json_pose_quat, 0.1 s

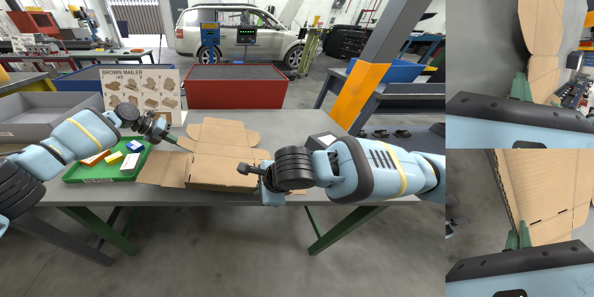R 481 -112 52, 35 13 -93, 94 -6 34, 3. L 698 183 75, 19 -67 -72, -16 -74 65, 0. Base. Head 0 41. Camera 214 0 468, 75 0 -66, 0 -100 0
{"right": {"position": [0.481, -0.112, 0.052], "rotation": [0.074, 0.705, 0.683, 0.175], "gripper": 0.003}, "left": {"position": [0.698, 0.183, 0.075], "rotation": [0.357, 0.925, -0.043, 0.120], "gripper": 0.000}, "base": [0.000, 0.000, 0.000], "head": [-0.001, 0.721]}

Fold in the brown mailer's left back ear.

{"right": {"position": [0.482, -0.110, 0.046], "rotation": [0.086, 0.704, 0.687, 0.157], "gripper": 0.000}, "left": {"position": [0.698, 0.152, 0.091]}}
